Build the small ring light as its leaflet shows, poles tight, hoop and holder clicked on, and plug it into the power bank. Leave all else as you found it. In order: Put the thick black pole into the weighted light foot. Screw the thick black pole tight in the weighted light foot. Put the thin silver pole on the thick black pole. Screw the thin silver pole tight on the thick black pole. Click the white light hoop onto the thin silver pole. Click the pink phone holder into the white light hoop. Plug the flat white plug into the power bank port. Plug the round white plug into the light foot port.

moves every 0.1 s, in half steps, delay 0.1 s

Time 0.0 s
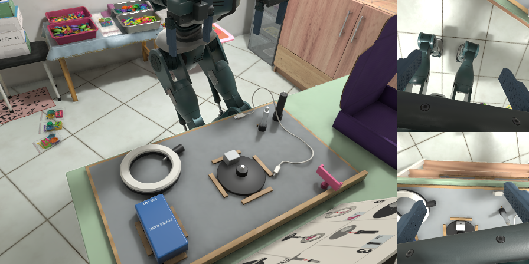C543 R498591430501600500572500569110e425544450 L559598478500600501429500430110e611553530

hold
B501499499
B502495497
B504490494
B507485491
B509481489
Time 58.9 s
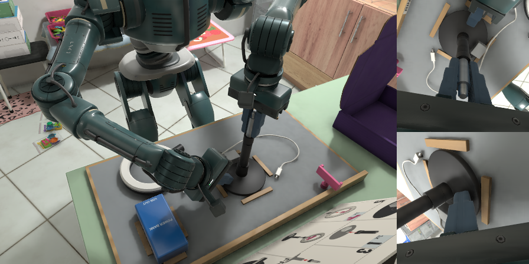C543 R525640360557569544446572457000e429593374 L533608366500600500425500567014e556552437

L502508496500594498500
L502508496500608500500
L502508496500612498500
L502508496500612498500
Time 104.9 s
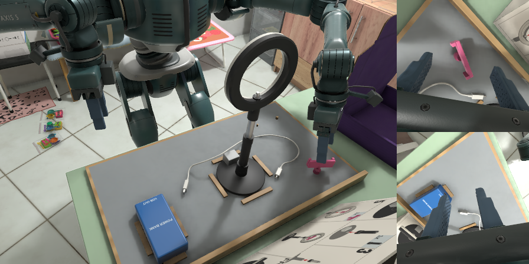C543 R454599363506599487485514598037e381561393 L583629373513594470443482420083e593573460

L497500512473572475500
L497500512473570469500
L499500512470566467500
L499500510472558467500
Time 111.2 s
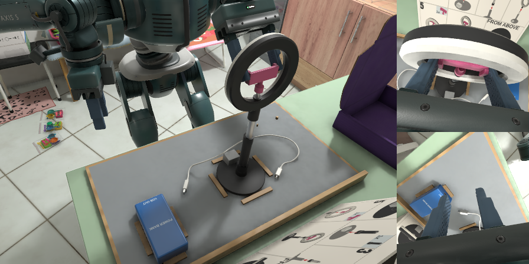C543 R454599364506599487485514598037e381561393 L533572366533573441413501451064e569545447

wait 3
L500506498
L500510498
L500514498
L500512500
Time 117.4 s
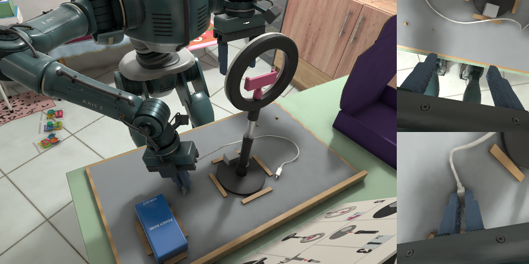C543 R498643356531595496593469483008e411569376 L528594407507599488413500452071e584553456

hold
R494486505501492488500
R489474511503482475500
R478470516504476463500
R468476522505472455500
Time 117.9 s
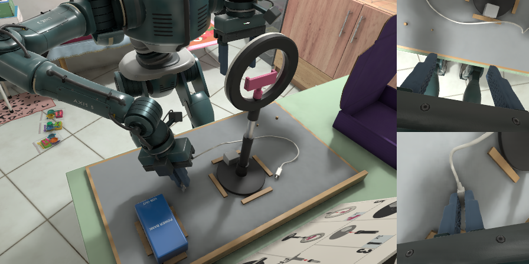C543 R497640357539592499591461488008e405570377 L528594407507599488413500452071e584553456

R458488525503472451500
R453500527501472450500
R454508525499476452500
R458514521498480458500
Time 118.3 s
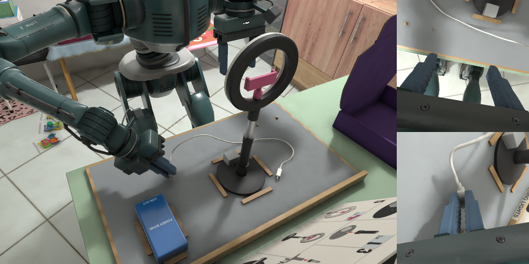C543 R488637362567573511573432504008e385579387 L528594407507599488413500452071e584553456

R475520511497488476500
R492522503499494490500
R500514502500498498500
R500506502
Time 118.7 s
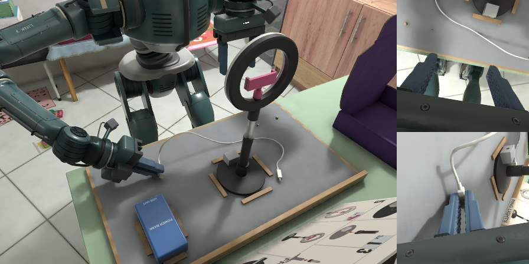C543 R482641364580558517557419511008e379584393 L528594407507599488413500452071e584553456

hold
hold
R500500500
hold
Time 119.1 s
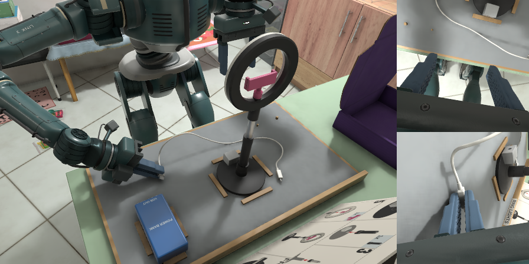C543 R482642365580558517557419512008e379584393 L528594407507599488413500452071e584553456

R500498498500504500500
R502492496500518504500
R501486492501532508500
R507488487499540508500
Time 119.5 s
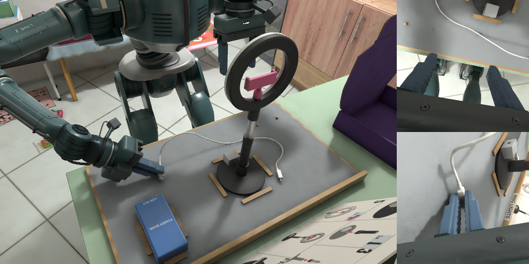C543 R482640364579560510560420506008e378584394 L528594407507599488413500452071e584553456

R512492485499542506500e496478500
R516496484500540504500
R517498486500536502500
R515500486500534502500
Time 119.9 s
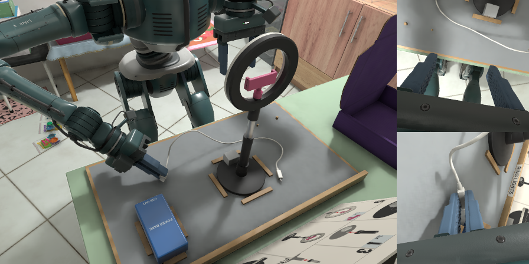C543 R485639361577563489562422490008e377580394 L528594407507599488413500452071e584553455

R517500486500534500500
R516500484498536498500e513526493
R516498482498538498500e515536490
R518498480498544496500
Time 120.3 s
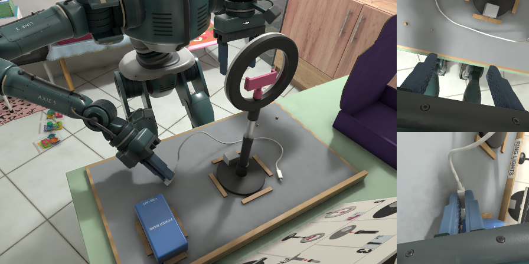C543 R489639358571563468557422473008e379581392 L528594407507599488413500452071e584553456

R520500480495544494500
R514508484495536492500
R509516491495522494500
R504512496498510496500
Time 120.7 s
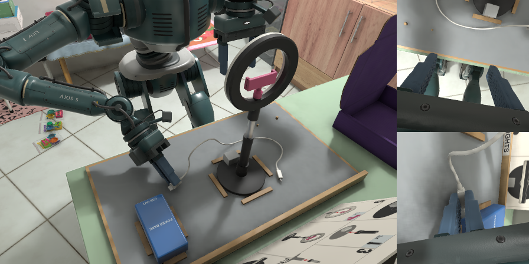C543 R492640355562559448544420461008e385589389 L528594407507599488413500452071e584553456

hold
hold
R500500500500500502510
R500500500500500502508
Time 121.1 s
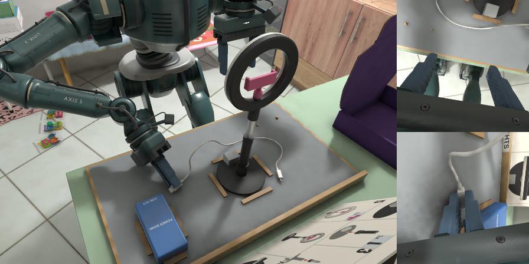C543 R492641355561559446543419460008e386591388 L528594407507599488413500452071e584553456

hold
hold
R498502502
R493496507
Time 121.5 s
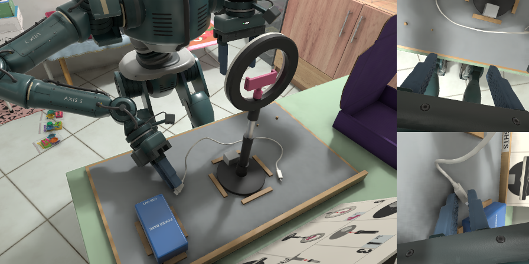C543 R493641354561559446543419460016e386591388 L528594407507599488413500452071e584553456

R485486514
R485480512498488516500
R487484507492470541500
R492490501488456558500
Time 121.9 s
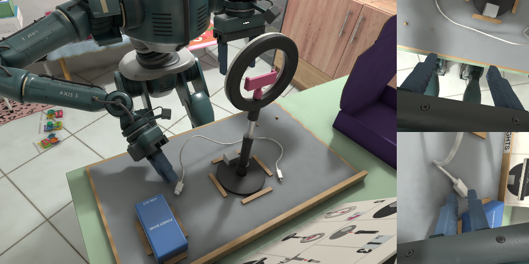C543 R490638357558563449552423464016e384589389 L527594407507599488413500452071e584553456

R496496496488448562500
R497500494493442563500e541460469
R497500494496438561500
R497498494500434556500
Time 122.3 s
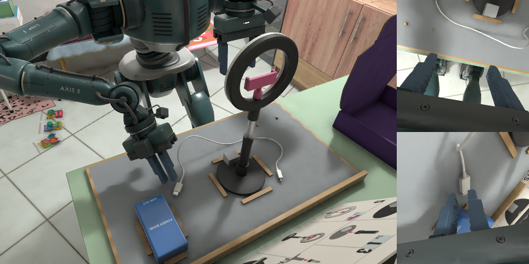C543 R489637356542583463589454499016e391581384 L528594407507599488413500452071e584552455

R498498496504430552500
R498498496505428548500
R498498496509426545500e560476478
R498496496512432539500
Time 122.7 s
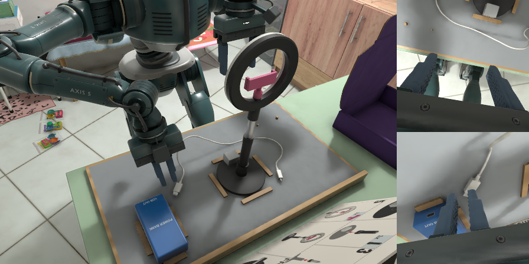C543 R488637355525595480590485540016e401575378 L528594407507599488413500452071e584552455

R498494496513440531500
R498498498510462519500
hold
R500500500500496502500
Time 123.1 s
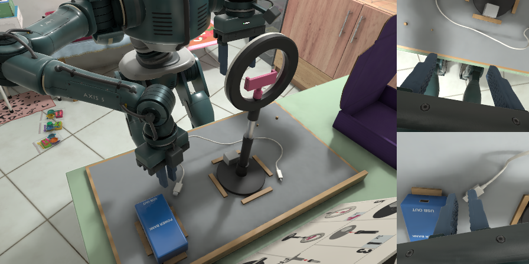C543 R488636354507600495567499574016e411572375 L528594407507599488413500452071e584552455

hold
R500500500
R500500500500502500514
R502500500500522500500
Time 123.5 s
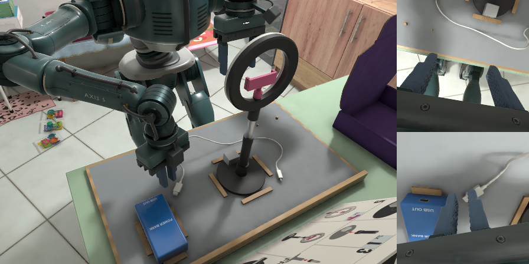C543 R488636354507600495567499575016e412572375 L528594407507599488413500452071e584552455

R508502501498548500500
R512502501498570502500e526492495
R514502502498582502500e532490495
R516502502494590501500e532494495
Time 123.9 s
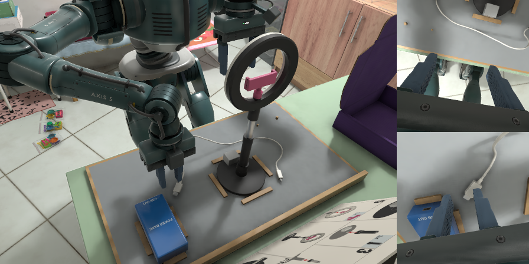C543 R490637354503600493590500543030e415571375 L528594407507599488413500451071e584553456

R516504500492592499500e532496495
R514514501494580499500e524498497
R510526501496562498500
R506532501496538498500
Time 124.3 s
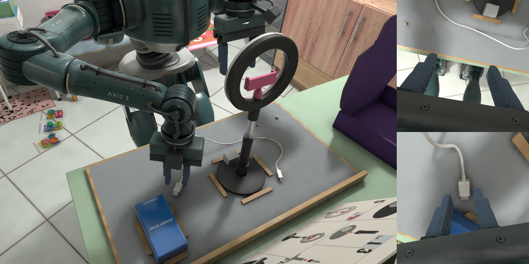C543 R493639355497599489598501482030e421570374 L528594407507599488413500452071e584553456

R502532502
R500522502
R500508500
hold
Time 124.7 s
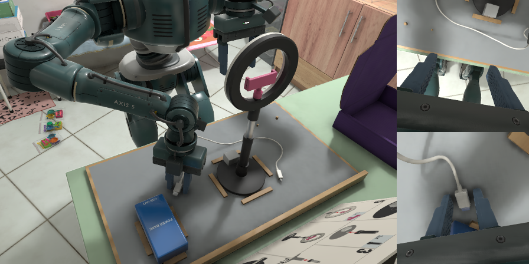C543 R494645355497599488596500471030e423573373 L528594407507599488413500452071e584553456

R500500500
R500500500500500500470
hold
hold
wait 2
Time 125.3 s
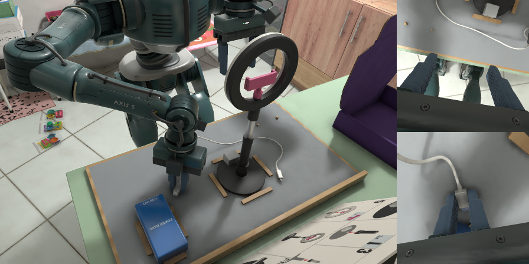C543 R494645355497599488596500472016e423573373 L528594407507599488413500452071e584553456

hold
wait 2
R496480498500498500500 L485514494496512504460
R490456497502488500500 L466530484495526509460
R465440494502460500500 L445548474489542513460
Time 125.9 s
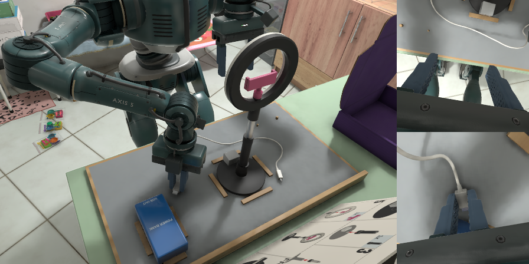C543 R493642355497599488596500473015e423573373 L525596406504599486410498457065e584554455

R437444491502432500500 L428562463484556516460
R423478490502418500500e406492524 L413574459478566516460
R425520490502418500500 L407578458474568517460
R443538492500436500500 L407580456469568515467
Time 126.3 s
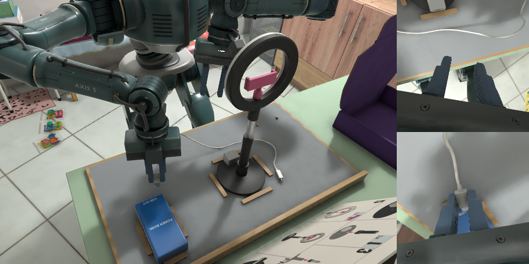C543 R480634353504599488597499523015e408569377 L509610398485596476401484500029e582565449

R463532496498458500500 L407580456463568514500
R482518498498478500500 L407580456459566512500
L411576455457562511500
L415572459454556507500
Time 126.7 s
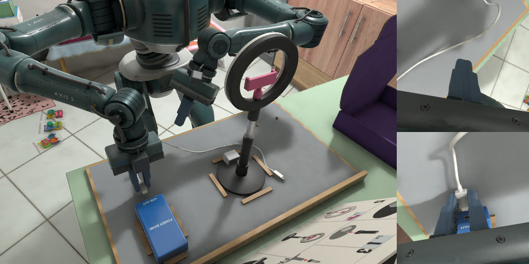C543 R473639352507599488587499548015e398573380 L489627389460585465416482551000e577582444

L426562466458546504500
L447544475468534503500
L466528482478522502500
L485514490488510501500
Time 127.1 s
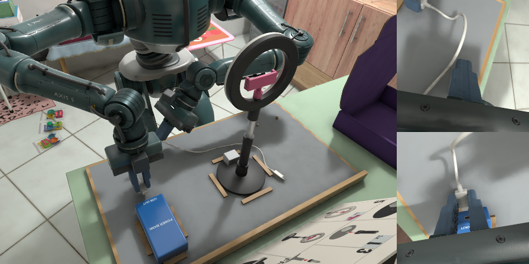C543 R473640352507599488588499548015e398573380 L475639382445573459437497578000e570594441

hold
hold
L500500500
R500500498 L500502500
R503502492 L498514500
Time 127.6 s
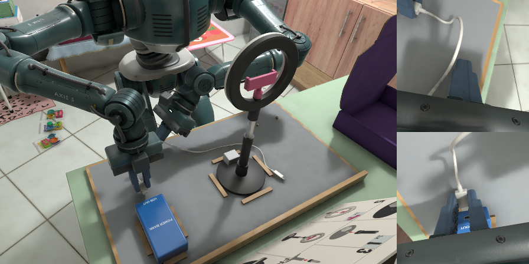C543 R473639352507599488588499548015e398573380 L473640382444571458439500580000e569596441

R508504485 L496524500
R510504485 L498528502
R506504485 L502526504502500500500
R503502492 L504522504504500498500
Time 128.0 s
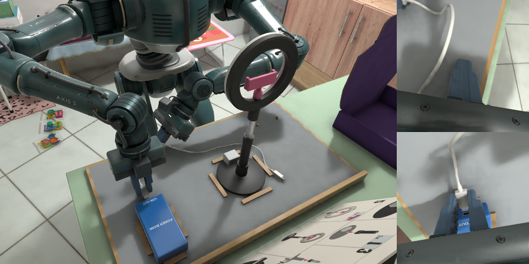C543 R474640349507599489588499548015e400573379 L473645382444571458439499580000e569598441

R503500494 L505524506
R503500494 L507526505
R505502491500498500500
R505502491
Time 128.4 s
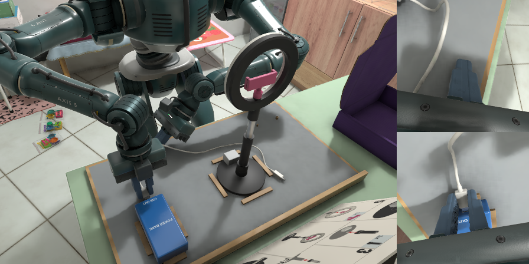C543 R475640348507599488588499548015e401573379 L473645382443570457440500580000e569599442

R505500489
hold
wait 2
R506500485496500496500 L499532508508500495500
R508498481 L498538514510500495500
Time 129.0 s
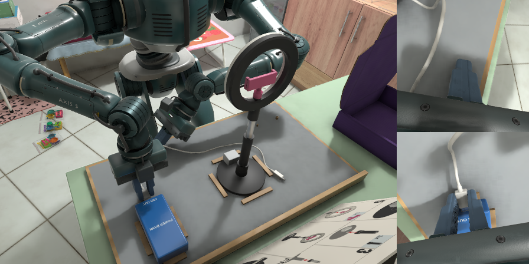C543 R476640347507599489587499549015e402573378 L473645382443570457440499580000e569599442

R512498477496502496500 L494542521512502495500
R513498472494502497500 L493546525
R513498472 L492548523
L494548519
